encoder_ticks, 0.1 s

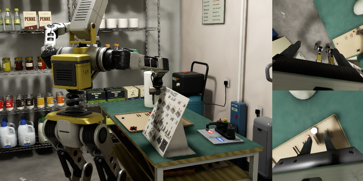R joints 79 24 -101 54 -90 57 4, 618 -180 80, 23 12 -97, 45 -89 0, 40. L joints 126 37 -115 71 -63 98 -149, 511 264 410, 0 0 -100, 2 -100 0, 110. Torso joints 388. Base. Camera -1358 -988 581, 88 43 -19, 44 -90 -2
2950,2322,898,2660,1025,2695,2093,40,3486,2470,742,2853,1332,3166,349,110,388,0,0,2048

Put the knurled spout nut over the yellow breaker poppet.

2921,2267,910,2575,1036,2675,2031,40,3486,2470,742,2853,1332,3166,350,110,388,0,0,2048
